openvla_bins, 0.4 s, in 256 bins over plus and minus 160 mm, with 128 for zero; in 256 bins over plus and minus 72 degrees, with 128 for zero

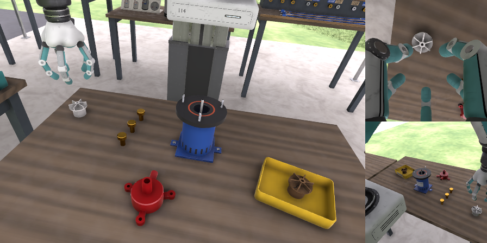R -331 -147 679, -6 79 61, 70 47 -54, 72, tips 0 -44 146, 42 -14 146, 26 35 146, -26 36 147, -42 -14 146. Base. Camera 475, 7 -79 -60

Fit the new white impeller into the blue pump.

122 165 158 128 129 129 117 128 128 128 128 128 128 128 128 128 128 128 128 128 128 128 128 128 128
